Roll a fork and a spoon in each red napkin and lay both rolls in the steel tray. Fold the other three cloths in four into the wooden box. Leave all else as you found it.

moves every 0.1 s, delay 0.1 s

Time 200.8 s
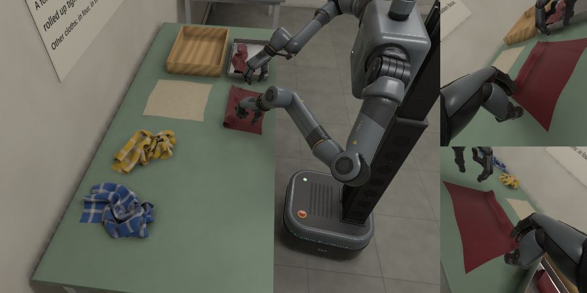C547 R540725564491600498410491458036t517521623i526573625m506573625r487540567e637662629 L529725500492600504572509432036t517479624i526427624m506427624r487460567e595686403

R511500493501484498500 L509500500499518498500
R510501492501484497500 L508501501498517498500
R510501492501484497500 L508501501498517499500e486479493
R510500492501484498500 L508501501498518498500
R511500492501483498500 L509500501498518498500
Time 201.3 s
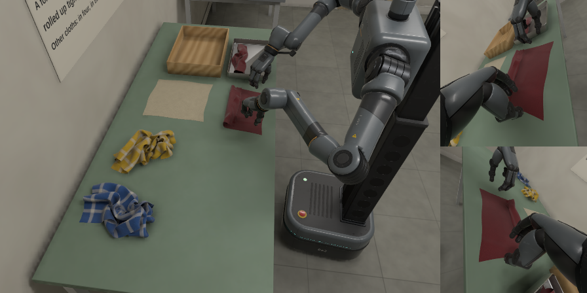C547 R547725560495600498429495430036t517521623i526573625m506573625r487540567e633652631 L535725500496600503543504410036t517480624i526427624m506427624r487460567e587673397

R511500492502483498500 L509500501499517498500
R511500492502484498500 L509500501499517498500
R510502492501484497500 L508502501498518498500
R508504492501484498500 L507504501498518499500
R506509493501483499500 L506509502499518499500
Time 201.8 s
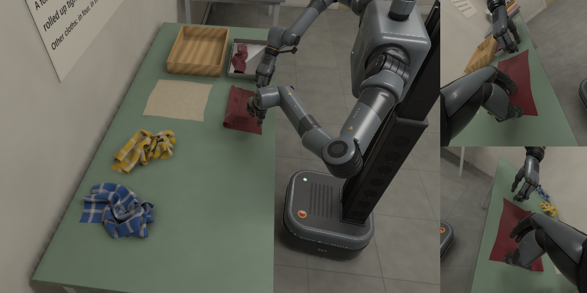C547 R552726556499600500453500412036t517521623i526573625m506573625r487540567e628648630 L539726501499600501510501401036t517480624i526427624m506427624r487460567e581666398

R505513494500484499500 L506513503500517499500
R504513495500487499500 L504513503500514500500
R502510497500491500500 L503510502500510500500
R501505498500495500500e495499499 L502504501500505500500
L501501500
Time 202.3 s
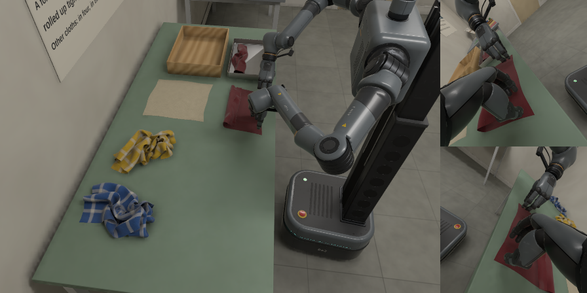C547 R554732553500600500473500404036t517521623i526573625m506573625r487540567e623650628 L541732502500600501488501401036t517480624i526427624m506427624r487460567e577668401

hold
hold
R500501501 L500502500
R499503501 L499504500
R499506500 L499506500
R500507499 L500507501
